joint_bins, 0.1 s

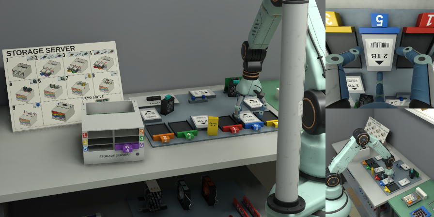R joints 23 32 106 6 35 -70, 432 -190 34, 0 1 -100, 74 67 1, 86, tips 0 -52 147, 43 25 147, -43 25 147. Torso joints 284. Base. Camera -618 955 763, 74 -53 -43, -57 -82 2

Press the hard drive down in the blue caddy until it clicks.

128 126 128 128 129 128 154 128 128 128 128 128 128 128 128 128 128 128 128 128
